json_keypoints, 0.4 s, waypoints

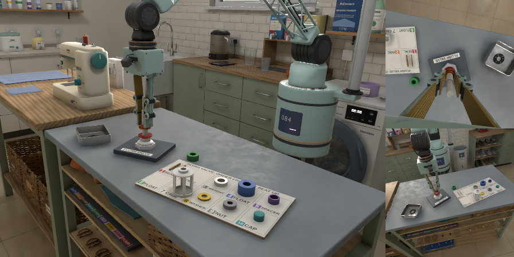R 926 -82 120, 0 0 -100, 5 -100 0, 28. Camera 1529 843 477, -63 -70 -33, -75 66 3
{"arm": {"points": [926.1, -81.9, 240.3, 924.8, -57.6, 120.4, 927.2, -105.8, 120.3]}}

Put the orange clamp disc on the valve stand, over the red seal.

{"arm": {"points": [925.6, -82.0, 211.8, 925.4, -62.1, 91.8, 927.3, -101.4, 91.8]}}
